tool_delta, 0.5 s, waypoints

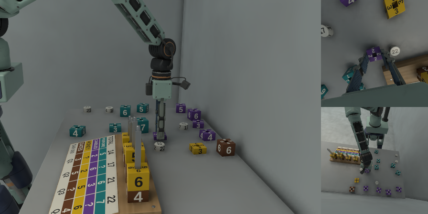R 10 355 954, 1 100 0, 12 0 -99, 43. Base. Camera 1197, 1 27 96, 100 -4 0

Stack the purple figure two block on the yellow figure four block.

R477535373500499499489 B500500500
